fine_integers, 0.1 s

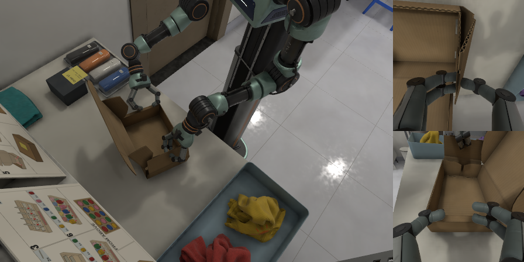R 410 -6 85, 8 86 -51, 99 0 17, 44, tips 0 -31 130, 12 30 131, -12 30 131. L 436 238 128, 50 5 -87, -2 100 4, 0, tips 0 12 129, 12 -5 130, -12 -7 131. Base. Camera 673 627 1080, -34 -39 -86, -87 48 12
40985,-564,8501,-15521,-17110,-10579,4412,0,-3098,12967,1152,3008,13052,-1151,3040,13075,43594,23810,12850,-164,26180,657,45,0,1157,12920,1151,-483,12983,-1152,-713,13110,0,0,0

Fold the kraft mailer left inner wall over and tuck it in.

40758,-751,7453,-15525,-17146,-10551,4278,0,-3048,13045,1151,3021,13050,-1152,2924,13191,43725,26380,12096,85,26524,-424,0,0,675,12690,1151,-378,12982,-1152,296,12310,-3,5,3
